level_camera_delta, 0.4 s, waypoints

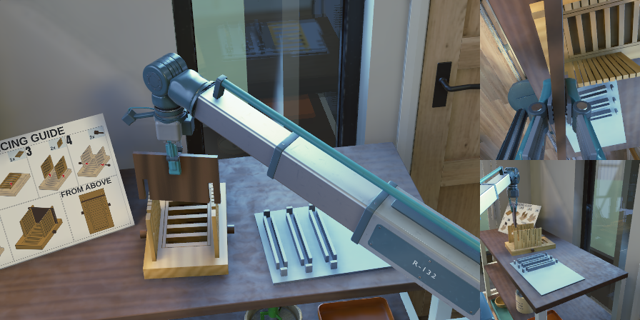R -182 919 1286, 0 100 -1, 15 1 99, 9. Base. Camera 1208, -3 58 82, 100 4 0

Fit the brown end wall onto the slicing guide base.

R500513499500484500491 B500500500
